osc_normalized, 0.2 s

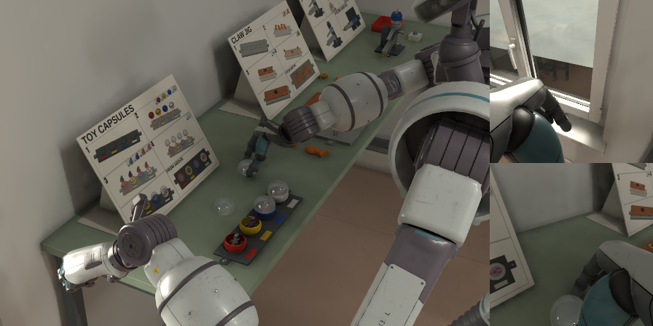R 687 -317 21, 41 25 -88, 53 -85 0, 32, tips 22 21 154, 22 92 155, 9 54 92. L 716 401 136, 30 -39 -87, -79 -62 0, 40, tips 22 -17 153, 22 -99 155, 8 -54 92. Camera -48 1286 1113, 36 -77 -53, -91 -42 -1

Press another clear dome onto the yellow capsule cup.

[0.000, 0.000, 0.000, 0.000, 0.000, 0.000, 0.72, 0.002, 0.051, -0.009, 0.008, -0.046, -0.012, 0.000, -0.003, -0.016, 0.000, 0.000, 0.000, 0.000, 0.000, 0.000, 0.33, 0.000, 0.000, 0.000, 0.000, 0.000, 0.000, 0.000, 0.000, 0.000]
